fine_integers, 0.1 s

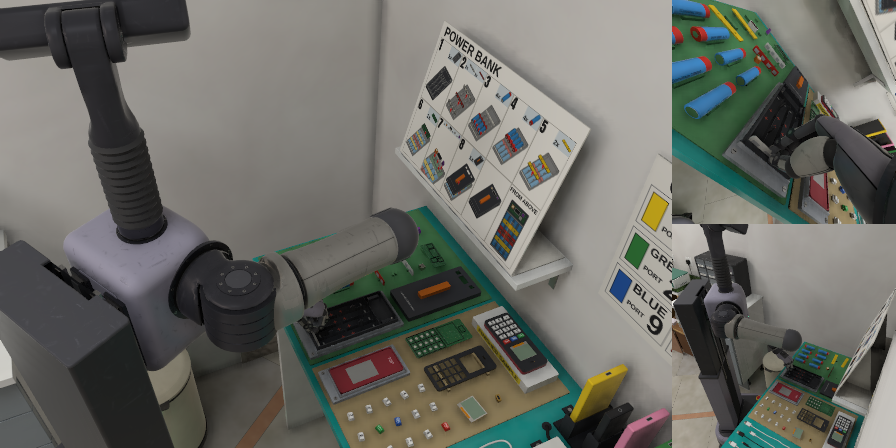R 322 -67 33, 3 -6 -100, 80 -59 6, 0, tips 13 34 104, 21 42 105, 5 44 105, -9 36 47. Base. Camera -285 -596 1052, 59 45 -67, 61 -79 0
32205,-6710,3325,27495,13859,24,0,1251,3374,10389,2059,4200,10522,513,4390,10505,-908,3592,4703,0,0,0

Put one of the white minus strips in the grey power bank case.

32249,-6653,3295,27496,13860,22,0,1251,3370,10391,2057,4205,10523,517,4394,10507,-911,3595,4695,1,8,2
